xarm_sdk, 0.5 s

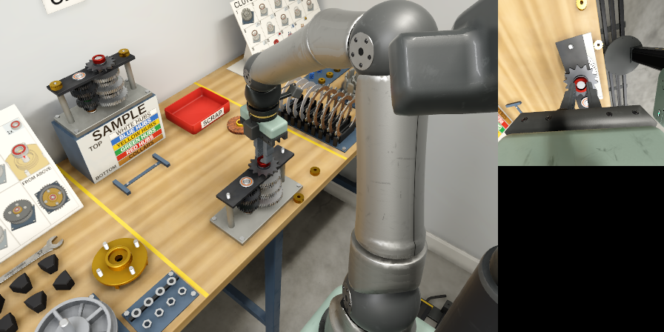R 431 -178 160, 0 0 -100, -99 17 0, 20. Base. Camera -32 361 816, 49 -52 -70, -75 -66 -3
arm.set_servo_cartesian([431.0, -178.2, 159.9, 179.9, 0.1, -99.7])
arm.set_gripper_position(153)
base.move(0.0, 0.0, 0.0)

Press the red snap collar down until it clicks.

arm.set_servo_cartesian([430.8, -178.2, 149.1, 179.9, 0.1, -99.7])
arm.set_gripper_position(152)
